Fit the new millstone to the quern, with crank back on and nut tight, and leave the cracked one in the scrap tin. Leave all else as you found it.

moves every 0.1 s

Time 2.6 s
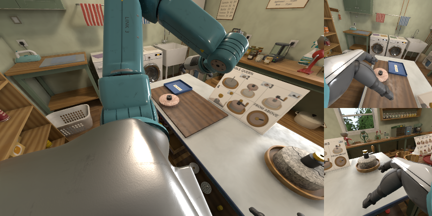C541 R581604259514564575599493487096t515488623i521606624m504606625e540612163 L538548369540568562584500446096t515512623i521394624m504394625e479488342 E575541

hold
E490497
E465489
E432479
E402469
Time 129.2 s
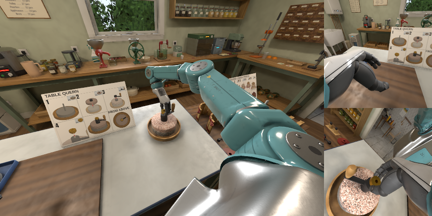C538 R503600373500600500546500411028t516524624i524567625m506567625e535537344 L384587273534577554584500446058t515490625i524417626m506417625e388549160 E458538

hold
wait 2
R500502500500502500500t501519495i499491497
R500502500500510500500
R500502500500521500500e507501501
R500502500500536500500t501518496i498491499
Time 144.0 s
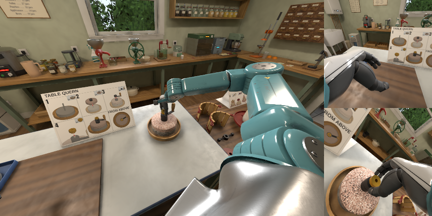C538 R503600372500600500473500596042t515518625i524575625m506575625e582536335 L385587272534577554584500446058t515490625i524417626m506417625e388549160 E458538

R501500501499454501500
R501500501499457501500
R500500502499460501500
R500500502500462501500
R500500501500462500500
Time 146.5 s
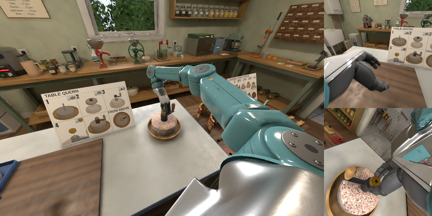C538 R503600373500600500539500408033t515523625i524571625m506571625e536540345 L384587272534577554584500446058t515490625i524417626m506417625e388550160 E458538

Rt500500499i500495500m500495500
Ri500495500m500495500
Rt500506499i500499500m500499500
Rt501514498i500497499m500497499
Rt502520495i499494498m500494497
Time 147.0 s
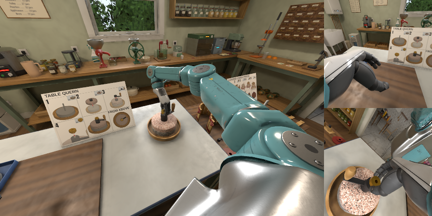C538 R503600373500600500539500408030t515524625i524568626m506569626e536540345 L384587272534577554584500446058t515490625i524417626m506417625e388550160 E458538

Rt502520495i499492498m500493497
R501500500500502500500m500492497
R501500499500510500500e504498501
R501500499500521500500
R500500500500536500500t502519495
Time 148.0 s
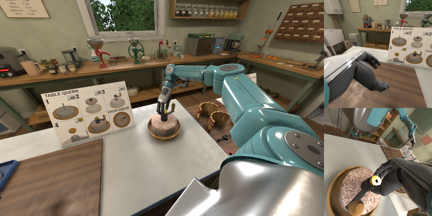C538 R503600373501600501436501423028t514526624i524568625m507569625e562539343 L385587272535577554584500446058t515490625i524417626m506417625e388550160 E458538

R501500500500556501500
R501500500500555501500e548498480
R501500500500550501500
R501500500500545501500
R500500501500542500500t504518496i498491498m499490497
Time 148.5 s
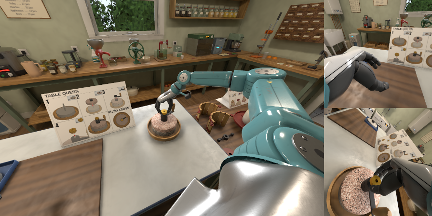C538 R503600373501600500400501507028t514526624i524568626m507570625e585539334 L384587273534577554584500446058t515490625i524417626m506417625e388550160 E458538

R500500500500540500500
R500500500501540500500
R501501500501540501500
R500501500500541501500
R500500501500543500500
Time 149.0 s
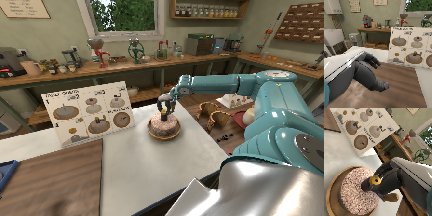C538 R503600373500600500431500572028t516526625i524569626m506569625e588540332 L384587273534577554584500446058t515490625i524417626m506417625e388550160 E458538

R500500501500548500500
R500500501500552500500
R500501501500555500500t500518495i499490497m500491497e459493521
R500500501501556500500
R501500501500556500500e450490517
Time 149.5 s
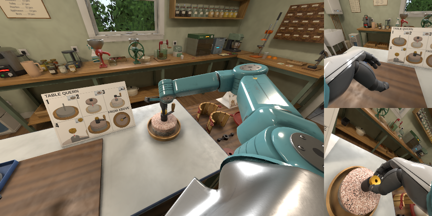C538 R503600373499600500517500598028t516525625i524568625m506568625e571537341 L384587272534577554584500446058t515490625i524417626m506417625e388550160 E458538

R501500501500556500500
R501500500500556499500e453496509
R501500500500555499500
R501501500500555499500e459497503
R501501500500555499500e462490500
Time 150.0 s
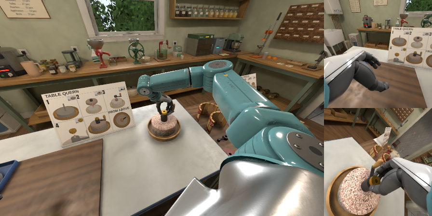C538 R503601373499600500593500537028t516525625i524567625m506568625e547535345 L384588273534577554584500446058t515490625i524417626m506417625e388550160 E458538

R501500500500548500500e470490499
R501500500500539500500e479494498
R501500500500524500500
hold
hold
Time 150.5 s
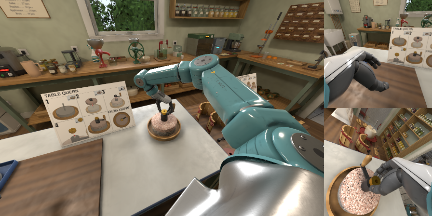C538 R503600373500600500598500479028t515525625i524567625m506568625e537532344 L385587272534577554584500446058t515490625i524417626m506417625e388549160 E458538

Rt501516496i498493499m500494498
R501500500500496500500t500507498i499497499m500497499
R501500500500487500500t500499500i501500500m500501500
R501500500500476500500t500499500i501501500m500501500
R501500500500462500500t500499500i500502500m500502500
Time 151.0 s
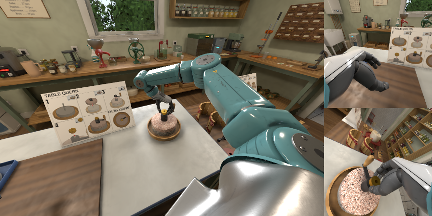C538 R503600373500600500600500497031t516522625i525568625m506569625e539531344 L385587272534577554584500446058t515490625i524417626m506417625e388550160 E458538

R500500500500451500500t499499500i500503500m500502500e525488499
R500500499500446500500t499497500i500505500m500505500
R500500499500445500500t499495499i500505500m500505500
R500501500500445500500t500496499
R500500500500445500500t500499500i499502500
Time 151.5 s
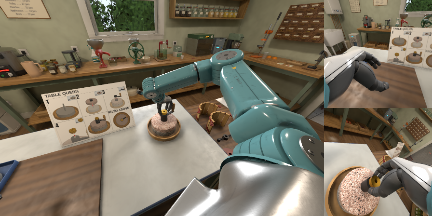C538 R503601373500600500560500580042t515517624i524574625m506575625e556528343 L384587273535577554584500446058t515490625i524417626m506417625e388550160 E458538

R500500499500445500500e555516489
R500500500500446501500t500501500
R501500501499446500500
R500499501500446500500
R500499500500449501500
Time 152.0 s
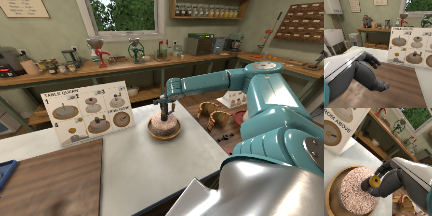C538 R503600372501600500464501593042t515518624i524575625m506575625e582536336 L385586272534577554584500446058t515490625i524417626m506417625e388549159 E458538

R500500500499454501500
R501500501499457501500
R501500502500460501500e505500497
R500499502500462501500
R500499501500462500500
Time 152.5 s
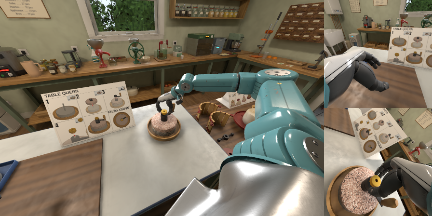C538 R503601373500600500409500541042t515518624i524575625m506575625e588538332 L384587273534577554584500446058t515490625i524417626m506417625e388550160 E458538

R500501501500461500500
R500500501500460500500
R499500500500455500500
R499499499500449500500
R499500500499446501500
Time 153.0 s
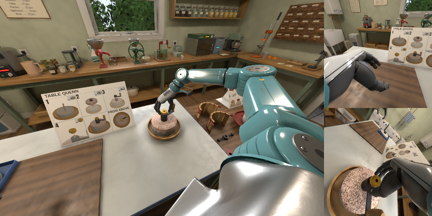C538 R503600373501600501407501464042t515518624i524575625m506575625e576538339 L384587272534577554584500446058t515490625i524417626m506417625e388550160 E458538

R499500500499445500500
R499500500500444500500
R500500499501444499500
R500501499501445499500e445501506
R500501500501445499500
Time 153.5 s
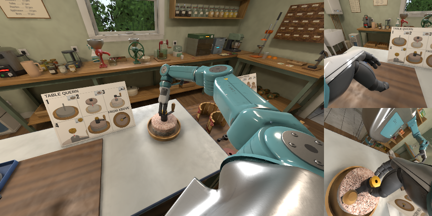C538 R503601373499600500481500402042t515518624i524575625m506575625e548540345 L384587272534577554584500446058t515490625i524417626m506417625e388550160 E458538

R500499501501452499500
R501500500501461498500
R501500501501476498500
R501500501500490499500
hold
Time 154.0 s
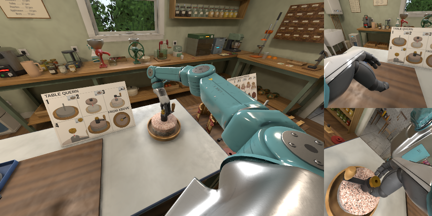C538 R503600373499600499538500408042t515518624i524575625m506575625e536540345 L384587272534577554584500446058t515490625i524417626m506417625e388550160 E458538

R500500500
Rt500502500i500499500m500498500
Rt500505500i500495500m500495500
Rm500495500
Rt500505500i500495500m500495500
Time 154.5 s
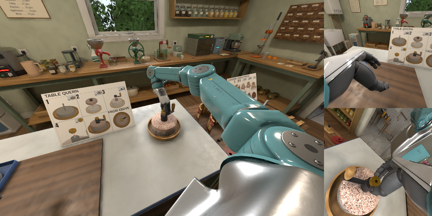C538 R503600373500600500538500408033t515522624i524571625m506571625e536540345 L384587272534577554584500446058t515490625i524417626m506417625e388550160 E458538

Rt500504500i500495500m500495500
Rt500499500i500495500m500495500
Rt500502500i500499500m500499500
Rt500509498i500497499m500497498
Rt501516496i499495498m500494497
Rt501519495i499493498m500492497
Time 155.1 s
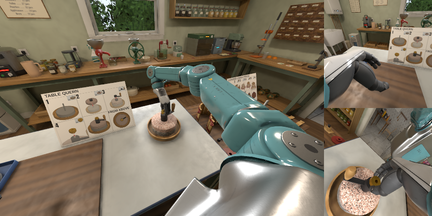C538 R503600373500600500538500408028t515524624i524568625m506568625e536540345 L384587272534577554584500446058t515490625i524417626m506417625e388550160 E458538

Rt501517496
R500500500500509500500i499492498m500491497e502497500
R500500500500520500500
R501500500501535500500
R501500500500547500500
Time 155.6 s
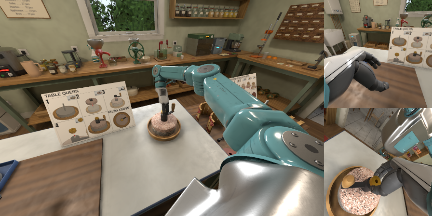C538 R503601373500600501502501400028t515525624i524567625m507568625e540540345 L384587272534577554584500446058t515490625i524417626m506417625e388550160 E458538

R501500500500554500500e546498500
R500500500500555500500
R501500500500556501500
R501500501500556501500t503517496m499491497
R501500501500556501500e553496483
